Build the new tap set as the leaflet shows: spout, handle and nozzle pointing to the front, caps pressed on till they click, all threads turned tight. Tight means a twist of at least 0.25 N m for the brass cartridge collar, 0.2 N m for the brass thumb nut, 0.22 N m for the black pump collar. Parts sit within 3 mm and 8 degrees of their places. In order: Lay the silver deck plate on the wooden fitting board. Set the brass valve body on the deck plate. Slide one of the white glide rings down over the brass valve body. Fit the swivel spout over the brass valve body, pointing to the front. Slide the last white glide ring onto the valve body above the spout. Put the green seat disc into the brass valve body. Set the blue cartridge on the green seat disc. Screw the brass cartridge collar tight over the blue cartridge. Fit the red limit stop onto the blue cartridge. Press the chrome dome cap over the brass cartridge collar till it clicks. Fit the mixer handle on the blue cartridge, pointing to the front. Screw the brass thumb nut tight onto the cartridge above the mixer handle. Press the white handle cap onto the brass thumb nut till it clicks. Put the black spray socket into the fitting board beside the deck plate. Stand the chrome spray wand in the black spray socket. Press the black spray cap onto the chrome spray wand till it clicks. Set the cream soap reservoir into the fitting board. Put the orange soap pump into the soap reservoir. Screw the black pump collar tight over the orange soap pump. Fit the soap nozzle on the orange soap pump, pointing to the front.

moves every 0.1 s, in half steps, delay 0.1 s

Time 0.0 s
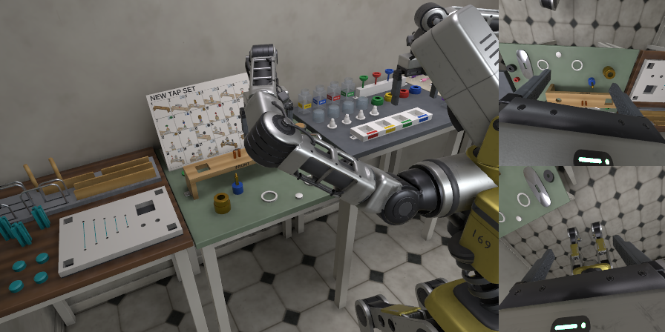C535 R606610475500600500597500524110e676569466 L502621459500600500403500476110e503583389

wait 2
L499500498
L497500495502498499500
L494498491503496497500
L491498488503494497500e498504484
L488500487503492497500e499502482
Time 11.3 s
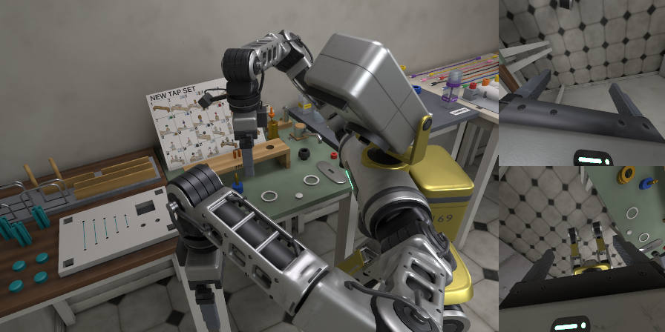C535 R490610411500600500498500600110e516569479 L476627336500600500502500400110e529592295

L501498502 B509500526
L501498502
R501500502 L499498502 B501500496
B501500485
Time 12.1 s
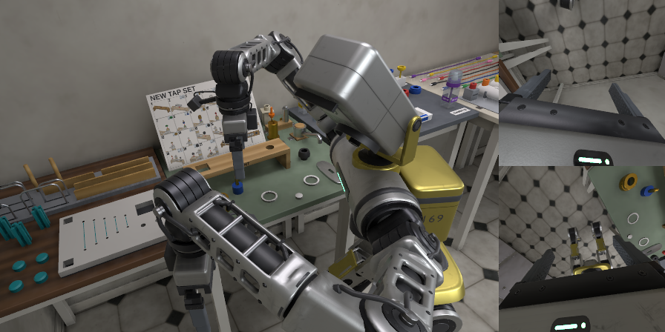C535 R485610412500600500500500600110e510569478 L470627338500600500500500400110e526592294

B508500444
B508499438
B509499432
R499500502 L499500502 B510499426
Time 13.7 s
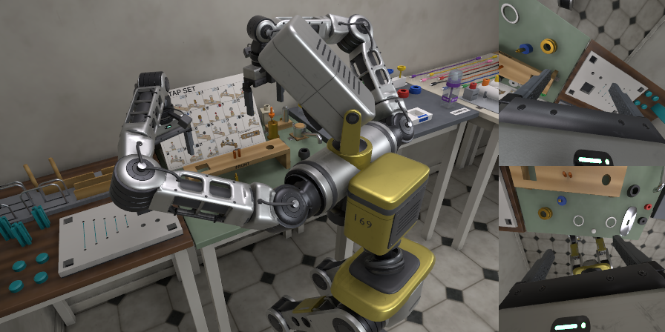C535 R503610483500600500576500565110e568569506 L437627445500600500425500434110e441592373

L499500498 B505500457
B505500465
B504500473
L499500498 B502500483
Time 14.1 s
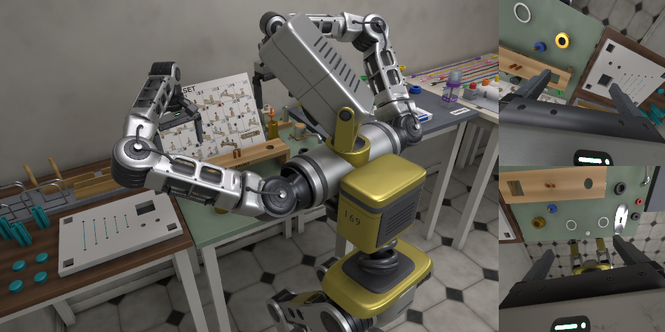C535 R511610490500600500583500556110e579569506 L440627461500600500417500444110e434592391

R498500499 B501500492
hold
hold
hold
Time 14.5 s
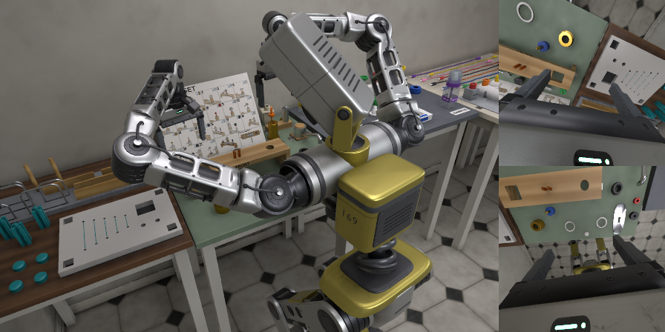C535 R512610492500600500584500554110e581569505 L441627464500600500416500446110e433592395

hold
hold
B500500503
B500500515
B500500533
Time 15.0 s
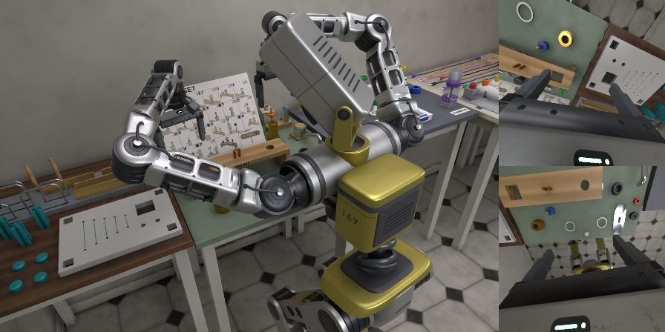C535 R511610491500600500584500554110e581569506 L441627463500600500416500445110e433592395

R498500499 L499500498 B499500549
L499500496 B499500556
B499500553
B500500541
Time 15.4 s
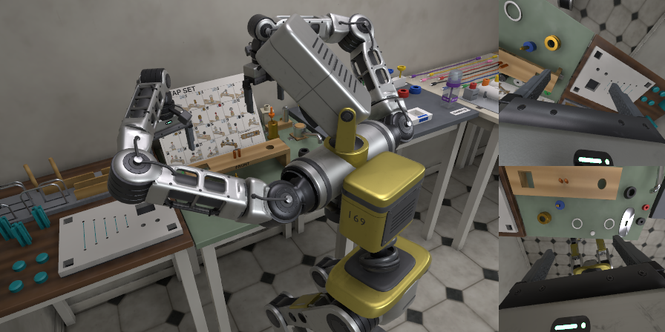C535 R501610484500600500575500566110e569569508 L436627446500600500425500434110e437592379

L501500502 B500500522
hold
R502500501 L501500504
hold
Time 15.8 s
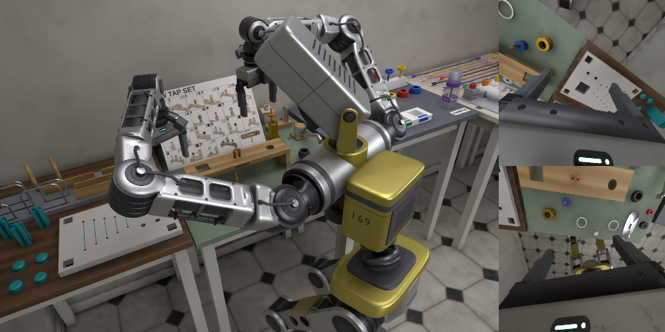C535 R497610481500600500571500570110e562569509 L434627439500600500429500430110e441592370

hold
hold
B498500499
B489500491
B475500479
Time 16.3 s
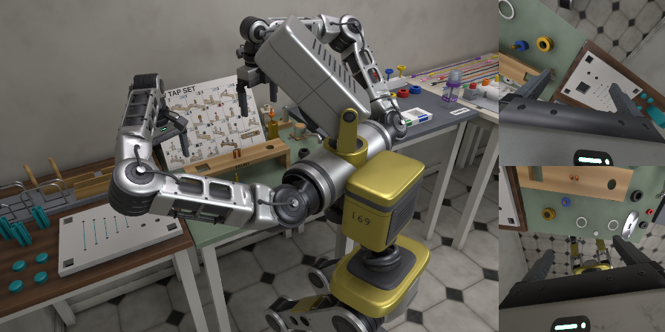C535 R498610481500600500571500570110e563569509 L434627439500600500429500430110e441592370

L504498499 B463501471
B463501471
B474501479
L496502501
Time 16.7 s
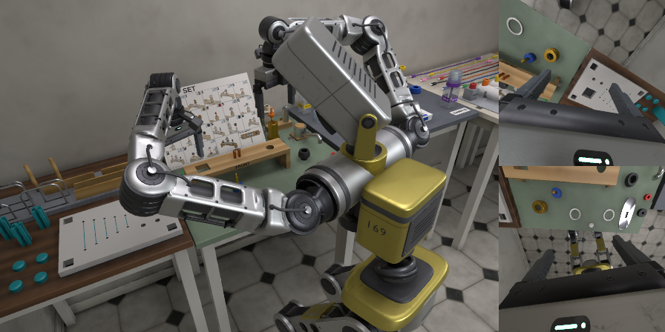C535 R512610475500600500576500565110e578569498 L446627438500600500424500435110e446592369

hold
hold
hold
hold
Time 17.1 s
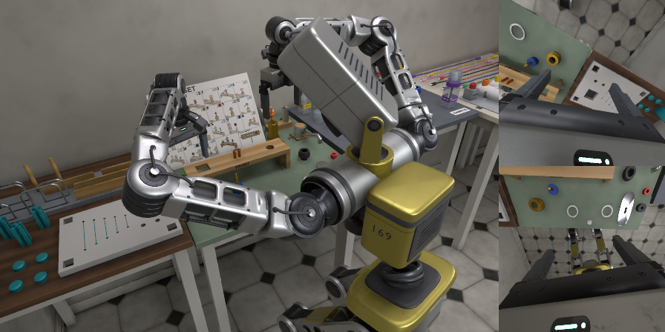C535 R514610474500600500577500563110e581569496 L447627438500600500423500436110e447592369

hold
R513518509500502500496 L490492486
R530540521500504500488 L479490468
R546564531500508500500 L467512447
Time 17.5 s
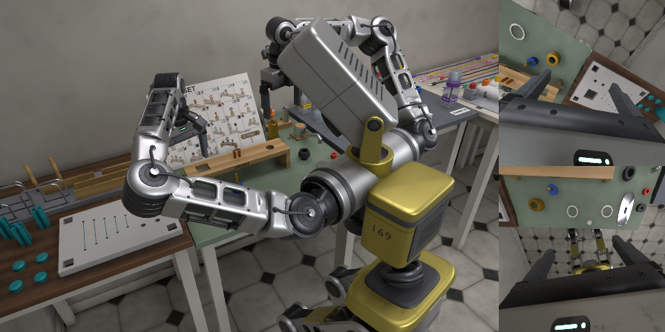C535 R515611475500600500578500563106e582570497 L446627437500600500423500436110e447593368

R554582537500510500491e559528542 L460540430
R558594540500510500500e563534541 L458558422
R561594542500510500492e562538539 L462560427
R561594542500510500500e561542535 L471550446
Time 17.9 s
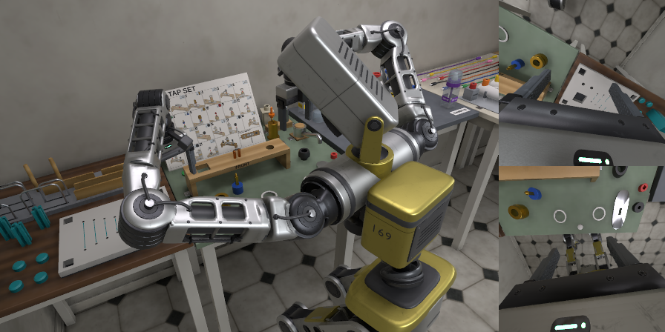C535 R526628482500600500582500558089e594576506 L438633424500600500423500436110e447602356

R559596542500510500492e558544532 L482538463500500500500
R558596540500510500500e557548528 L491524482
R560594540500510500500e556552524 L496514493
R560594540500510500500e559554519
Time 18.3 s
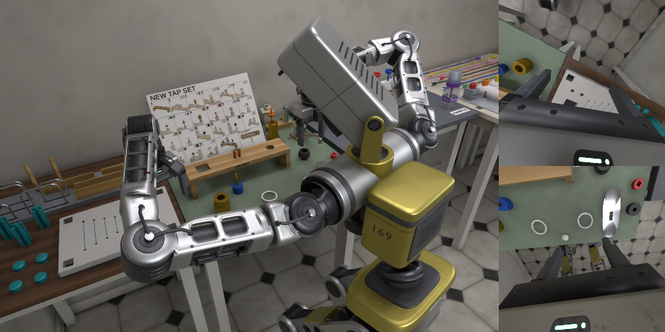C535 R538648491499600500586500552073e607585513 L434642415500600500423500436110e448610348

R558596540500512500500
R556596539501510498500
R554592537501510498497e549570512
R543576530500508500497e545564506 L500500500
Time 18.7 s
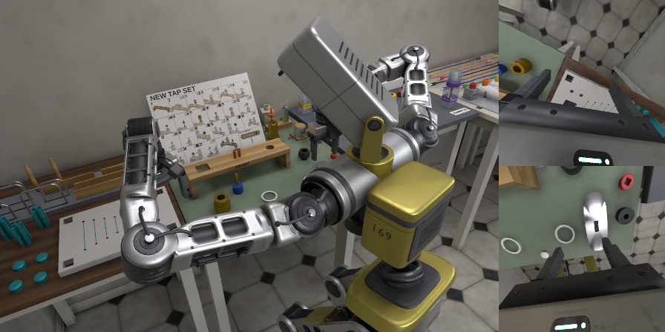C535 R551669499500600500589500545073e619598517 L434643415500600500423500436110e448610348

R531558523500506500500e534552503
R516536512e515532502
R505518505e507520502
R501506502
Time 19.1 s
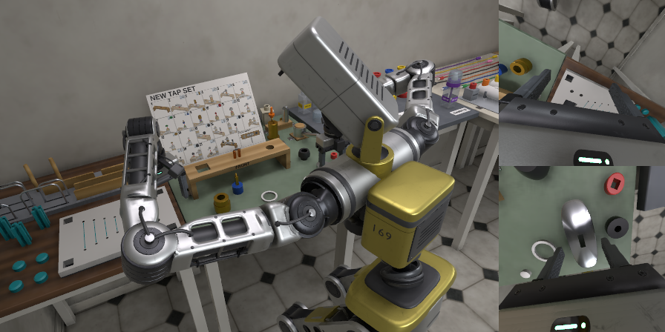C535 R558682504500600500591500541070e627609518 L434643415500600500423500436110e448610348

hold
hold
hold
R498514499
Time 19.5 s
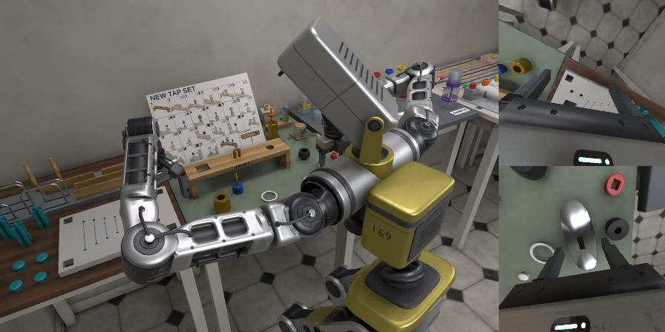C535 R558683505500600500591500541070e627610518 L434643415500600500423500436110e448610348

R498528499
R498530501
R500522500501500502500
R500512500
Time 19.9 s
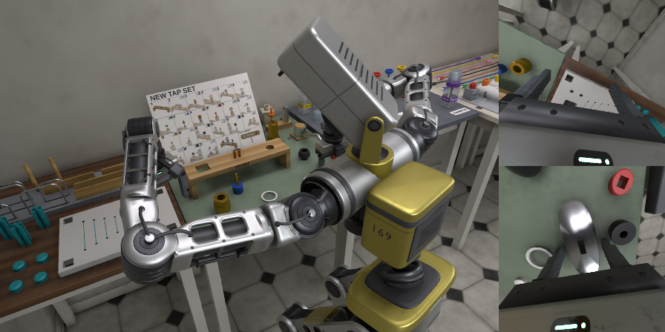C535 R558688505500600500591500541070e625612519 L434643415500600500423500436110e448610348

hold
hold
R500500500500500500481
hold
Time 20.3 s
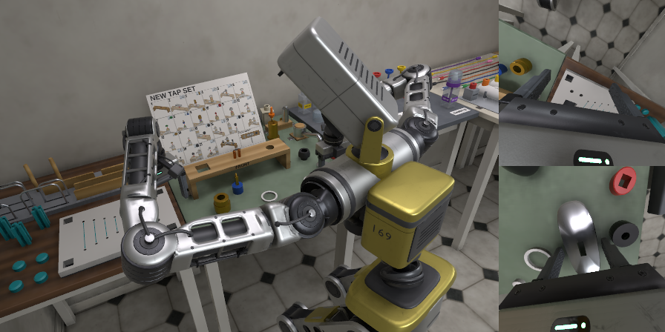C535 R558689505500600500591500541065e625613519 L434643415500600500423500436110e448610348

hold
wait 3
R491482498500508500500
R477462500500516500500
R452444500500530500500
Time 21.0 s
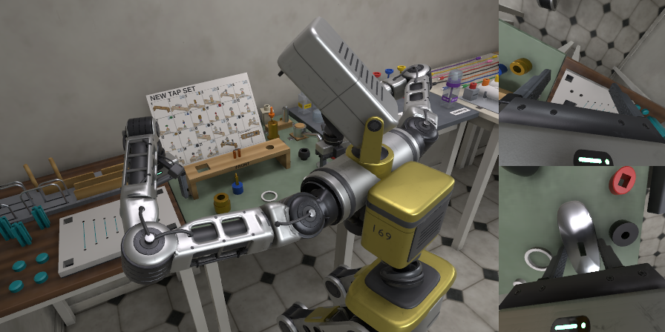C535 R557688504500600500592500539057e625612519 L434643415500600500423500436110e448610348

R430436500500544500500
R415430498500552500500e419448505
R412430497500554500500e415446498
R408430498500554500500
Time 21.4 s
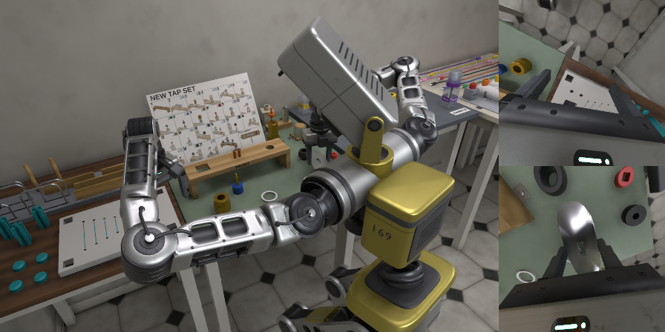C535 R544675504500600500599500510057e612604520 L434643415500600500423500436110e448610348

R406434498500554500500
R402442499500554500500
R399452500501556502500
R393464502501556502500
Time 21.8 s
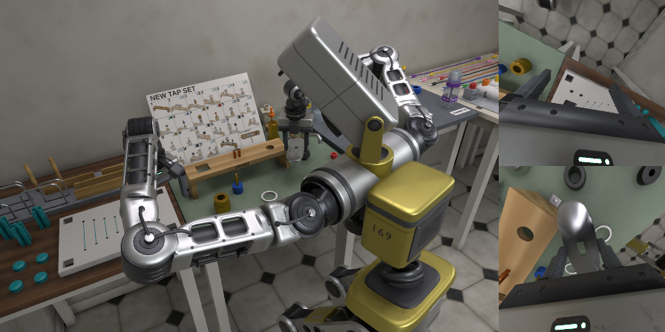C535 R524661504501600500595499470057e593595518 L434643415500600500423500436110e448610348

R391476504501554502500e399486465
R388486507500554500500
R387492512502554501500
R392498513502552501500
